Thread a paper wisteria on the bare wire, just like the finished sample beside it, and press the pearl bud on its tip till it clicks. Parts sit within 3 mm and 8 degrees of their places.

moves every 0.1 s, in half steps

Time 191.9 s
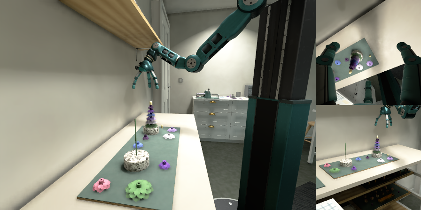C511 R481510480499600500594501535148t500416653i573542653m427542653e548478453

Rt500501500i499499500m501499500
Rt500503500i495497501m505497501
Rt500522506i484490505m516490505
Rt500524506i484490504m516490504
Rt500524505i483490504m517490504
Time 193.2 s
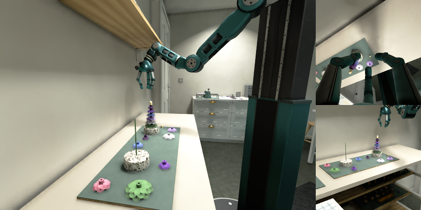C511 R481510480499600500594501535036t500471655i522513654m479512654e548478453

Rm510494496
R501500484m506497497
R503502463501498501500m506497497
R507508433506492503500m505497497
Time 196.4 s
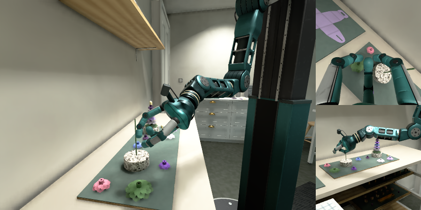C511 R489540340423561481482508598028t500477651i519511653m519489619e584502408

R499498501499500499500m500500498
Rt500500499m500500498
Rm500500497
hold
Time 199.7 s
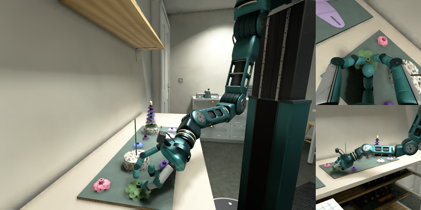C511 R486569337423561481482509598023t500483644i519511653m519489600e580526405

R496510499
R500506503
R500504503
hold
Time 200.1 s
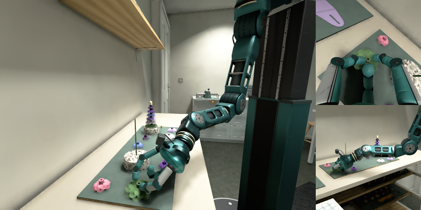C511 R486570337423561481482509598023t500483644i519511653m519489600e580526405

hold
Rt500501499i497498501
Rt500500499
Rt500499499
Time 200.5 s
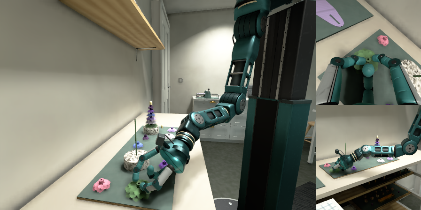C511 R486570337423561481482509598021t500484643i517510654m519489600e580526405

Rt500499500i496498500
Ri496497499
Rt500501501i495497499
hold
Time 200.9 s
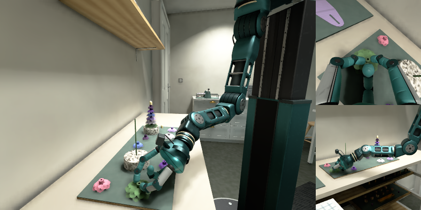C511 R486570337423561481482509598018t500484644i512507653m519489600e580526405

Rt500501500i497498499
Rt500501498i495497498
Rt500500499i494496497
Rt500500499i494496497
Rt500501499
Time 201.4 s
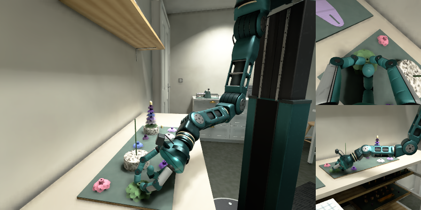C511 R486570337423561481482509598017t500483643i510506652m519489600e580526405

Rt500502498i495497497
hold
R500498500
R500496500
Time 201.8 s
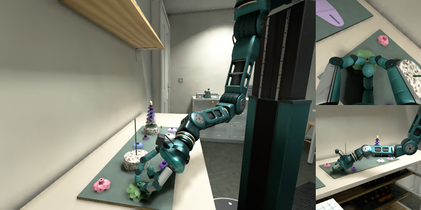C511 R486570337423561481482509598017t500482643i509505652m519489600e580526405

R499490501
R501478507
R506462517
R511444531500504500500
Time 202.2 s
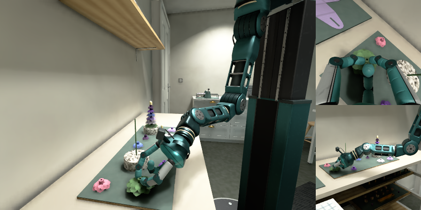C511 R487565339423561481482509598016t500482643i509505652m519489600e581526406

R517430545500506500500
R523424554500510500500
R521422558501512501500
R520424559501512501500
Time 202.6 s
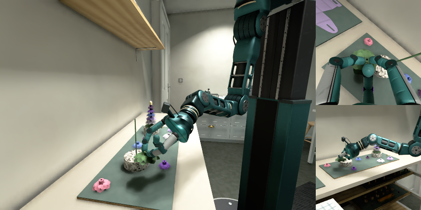C511 R491550350422561485488509599016t500482643i509505652m519489600e588528411

R520426562500514500500
R517428565500514500500
R513428566501512499500
R506434568501510499500
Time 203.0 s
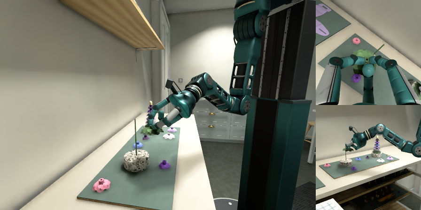C511 R495535363421561492497509600016t500482643i509505652m519489600e591529415

R497442565
R490460552501504501500
R486476537
R490492518
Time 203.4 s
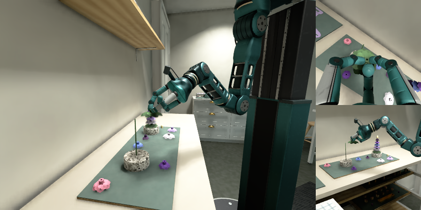C511 R493526375421561495500508600016t500482643i509505652m519489599e590529415

hold
hold
hold
hold
R474500486
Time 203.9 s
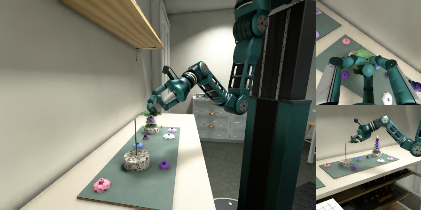C511 R493525375421561495500508600016t500482643i509505652m519489599e589529415

R450500473
R442500468
R450504471
R466504480
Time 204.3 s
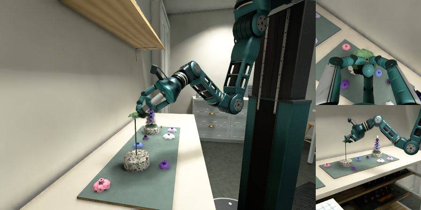C511 R482526369421561495500508600016t500482643i509505652m519489599e580527411

R483506492
R496510499
R500514500
hold
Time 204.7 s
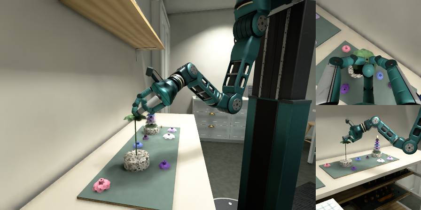C511 R480527368421561495500508600016t500482643i509505652m519489599e579526411

hold
hold
hold
R501520501
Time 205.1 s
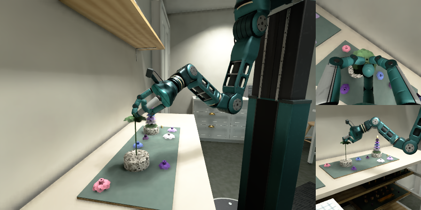C511 R480528368421561495500508600016t500482643i509505652m519489599e579526411

R500542500
R500560500
R500568500
R500574500
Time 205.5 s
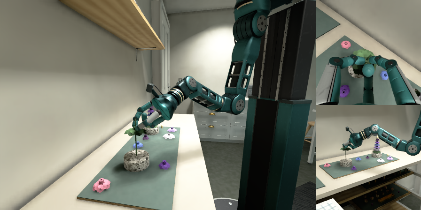C511 R480542368421561495500508600016t500482643i509505652m519489599e583527412

R500572500
R501572501
R500570500
R500558500
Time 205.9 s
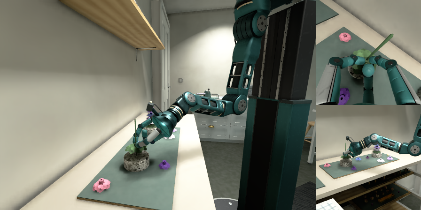C511 R480556368421561495500508600016t500482643i509505652m519489599e586528414

R500542500
R501524501
hold
hold
hold
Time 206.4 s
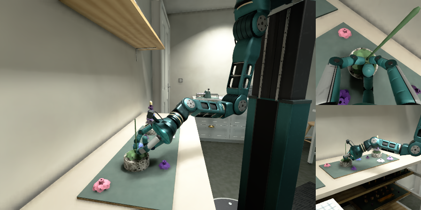C511 R480561368421561495500508600017t500482643i509505652m519489599e587528414

Rt500504501i503502500
Rt500506500
Ri503502500
Rt500507497i503502499
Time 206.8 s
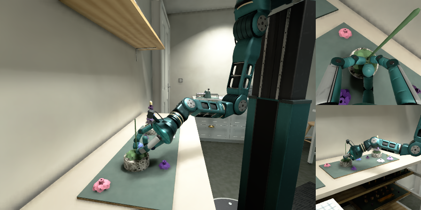C511 R480561368421561495500508600018t500484644i512507652m519489599e587528414

Rt500505498i503502500
Rt500502498
Rt500499499i503502500
Rt500496500i503502500
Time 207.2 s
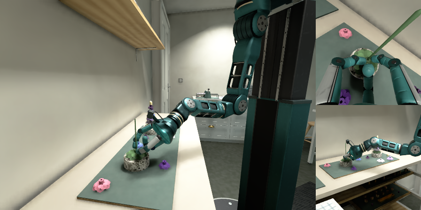C511 R480561368421561495500508600020t500484644i515509652m519489599e587528414

Rt500495500i504502500
R500500500
Rt500500499
Rt500503500
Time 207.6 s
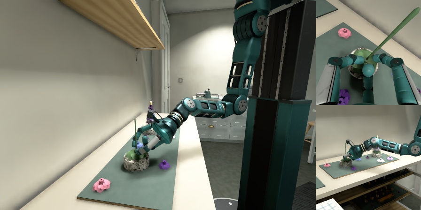C511 R480561368421561495500508600025t500480644i519511652m519489599e587528414

Ri500500501
hold
R501498499t500501500
R501496496t500502499
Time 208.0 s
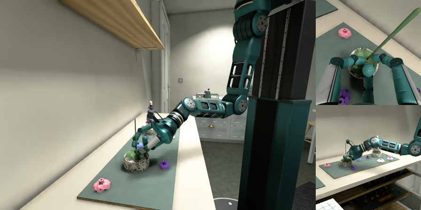C511 R480561368421561495500508600024t500483644i519511652m519489599e587528414

R510492499
R520488506t500501500
R535484524500502500500t500499501
R548480545500506500500t500499501
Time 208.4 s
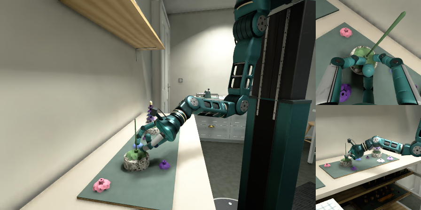C511 R483559369421561495500508600022t500484643i519511653m519489599e591529416

R558480566500512500500
R561484580500518500500
R558494589500524500500
R557502593500526500500
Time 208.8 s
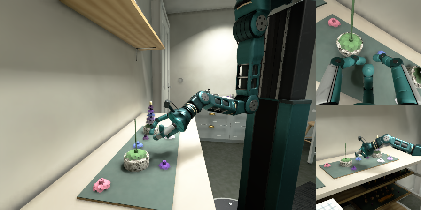C511 R497555386421561504512509599023t500484644i519511653m519489599e606529421

R556508594500526500500
R554512596500524500500
R541512575501520501500
R521506538
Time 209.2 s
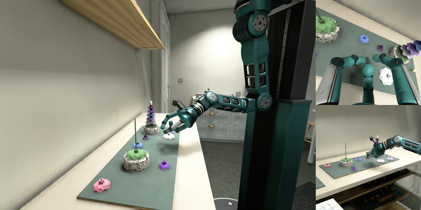C511 R507557405423561517528509596023t500484644i519511653m519489599e622526423

hold
hold
hold
hold
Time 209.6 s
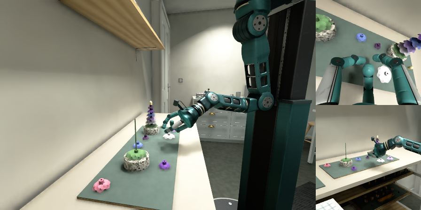C511 R508557406423561518529508595023t500484644i519511653m519489599e623526423

R500500500
R496498510
R489494523500496500500
R490492544500488497500
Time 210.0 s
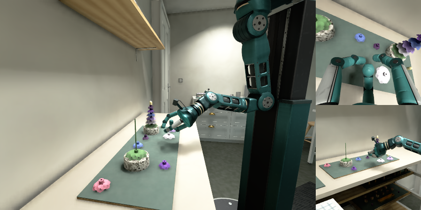C511 R507557408423561518528508596023t500484644i519511653m519489599e622526421

R499492566500480497500
R520496579500474500500
R544504578500470500500
R557516568500472500500
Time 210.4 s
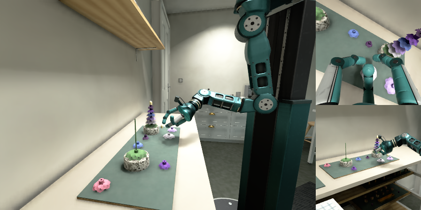C511 R511556423421561503511509599023t500484644i519511653m519489599e618527411

R554530559500478500500
R537536545501486499500
R514536525
R500528508500500497500
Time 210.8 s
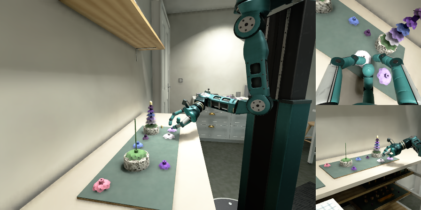C511 R518562432421561494499509600023t500484644i519511653m519489599e612528407

R497514503
hold
hold
hold
hold
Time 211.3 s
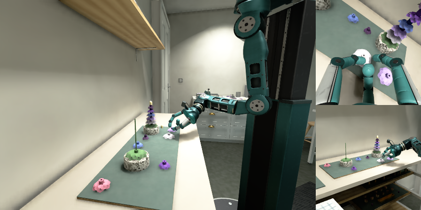C511 R518564432421561495500509600023t500484644i519511653m519489599e612528408

R490512490
R482520482
R482524482
R487522490
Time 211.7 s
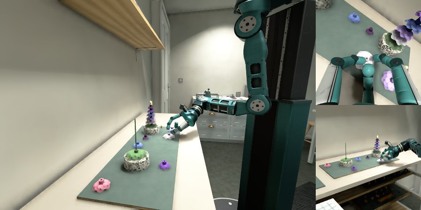C511 R515567430421561495500509600023t500484644i519511653m519489599e612528409

R493516496
R497510500
R499506501
R500504503
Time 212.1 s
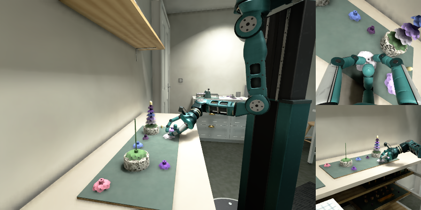C511 R514570429421561495500509600023t500484644i519511653m519489599e612528410

hold
Rt500500499
hold
hold
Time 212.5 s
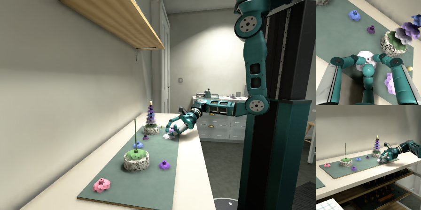C511 R514570429421561495500509600023t500483643i519511653m519489599e611528410

Rt500500499i497498501
Rt500501499
Rt500501499
Rt500500501i496498500
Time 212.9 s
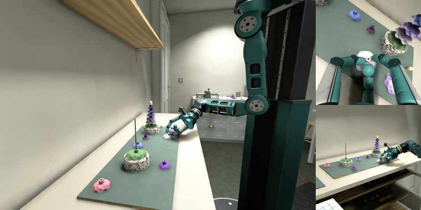C511 R514570429421561495500509600021t500484642i516509654m519489599e611528410

Ri496498499
Ri496497499
hold
Rt500501500i495497499
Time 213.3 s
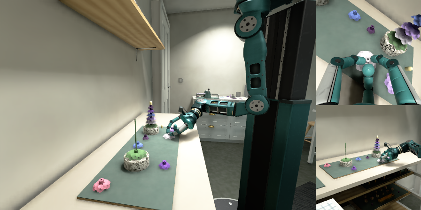C511 R514570430421561495500509600018t500484643i513507653m519489599e611528410

Rt500501499
Ri495497499
Ri494497498
Ri495497497
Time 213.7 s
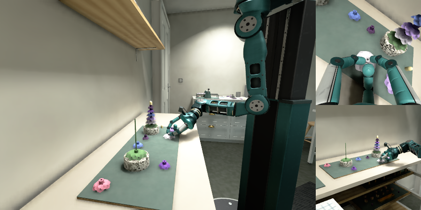C511 R514570430421561495500509600017t500484643i511506654m519489599e611528410

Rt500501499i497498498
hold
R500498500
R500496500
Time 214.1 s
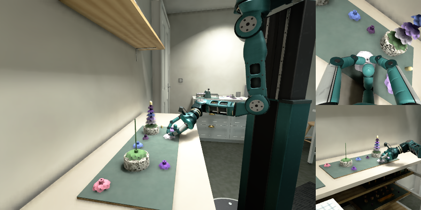C511 R514570429421561495500509600017t500483643i510506653m519489599e611528410

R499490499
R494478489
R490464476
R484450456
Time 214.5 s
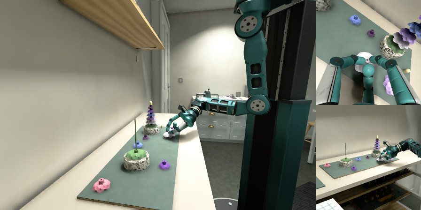C511 R513565427421562495500509600017t500483643i510506653m519489599e613528410

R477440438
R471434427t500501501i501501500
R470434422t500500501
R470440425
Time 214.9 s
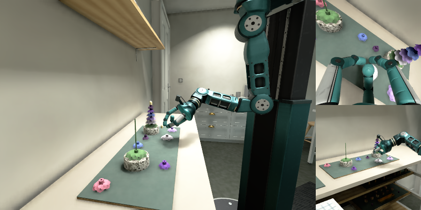C511 R508553413422562495500508600015t500484643i509505652m519489599e616528414

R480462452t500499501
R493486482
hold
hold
